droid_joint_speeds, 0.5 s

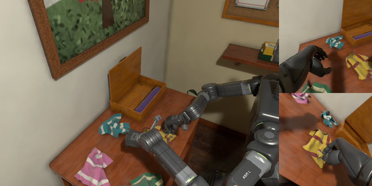R joints 65 3 -77 97 25 -96 77, 456 100 50, 0 0 -100, 100 8 0, 0, tips 15 39 124, 21 55 125, 4 52 125, -12 48 122, -28 50 110. L joints 78 71 -68 96 90 -54 31, 539 332 182, 0 -42 -91, -100 0 0, 37, tips 15 -21 125, 21 -73 125, 4 -72 125, -12 -73 121, -28 -75 109. Torso joints 262. Camera 237 894 982, 37 -69 -62, -88 -47 0

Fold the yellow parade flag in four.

[0.13, 0.12, 0.18, 0.14, 0.19, -0.07, -0.20, 1.00, 0.000, 0.000, 0.000, 0.000, 0.000, 0.000, 0.000, 0.000, 0.000, 0.000, 0.000, 0.000, 0.000, 0.000, 0.000, 0.00, 0.00, 0.00, 0.00, 0.00, 0.00, 0.00, 0.62, 0.000, 0.000, 0.000, 0.000, 0.000, 0.000, 0.000, 0.000, 0.000, 0.000, 0.000, 0.000, 0.000, 0.000, 0.000, 0.000]
